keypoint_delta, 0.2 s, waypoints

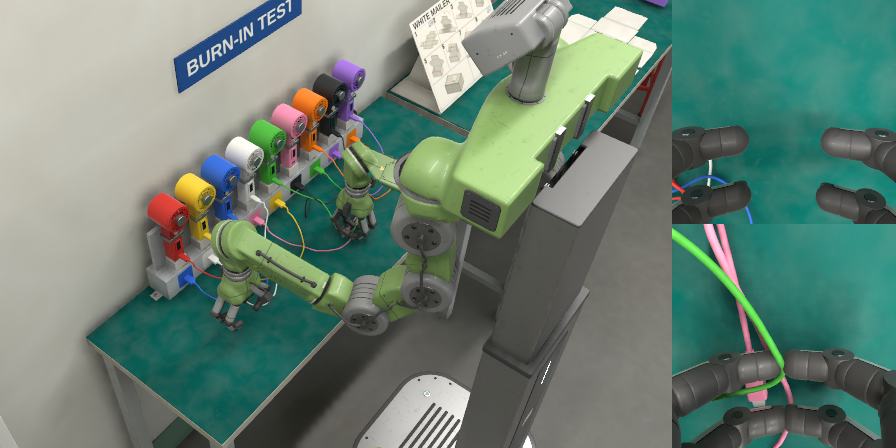R 87 1519 1392, -2 100 -4, 85 0 -52, 0, tips 18 -8 132, 18 7 132, -18 5 132, -18 -6 132. L -171 1421 1047, 0 100 0, -61 0 -79, 39, tips 19 27 130, 18 -27 131, -18 -27 131, -18 27 131. Base. Camera 1531, 2 73 68, 100 -3 0

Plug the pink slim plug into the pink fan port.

R500497500496499502504499498t500508494i500488493m500489493r500511493 L500500500497500496503500504t500501501i500499500m500500500r500500500 B500500500
